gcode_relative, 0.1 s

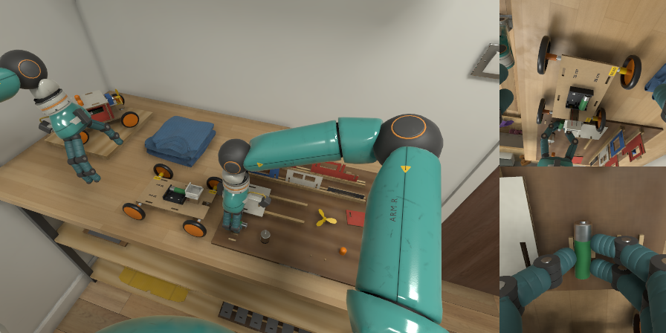R 455 -63 25, 1 0 -100, -97 26 0, 10, tips 0 -14 145, 12 14 146, -12 13 146. L 535 271 164, -3 -34 -94, 100 -8 0, 120, tips 0 69 145, 12 -68 147, -12 -67 147. Base. Camera 63 -92 621, 71 0 -71, 3 -100 3

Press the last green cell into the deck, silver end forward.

T1 G91 G1 X0.0 Y0.0 Z0.0 A0.0 B0.0 C0.0 S0.0
T2 G91 G1 X0.0 Y0.0 Z0.0 A0.0 B0.0 C0.0 S119.8
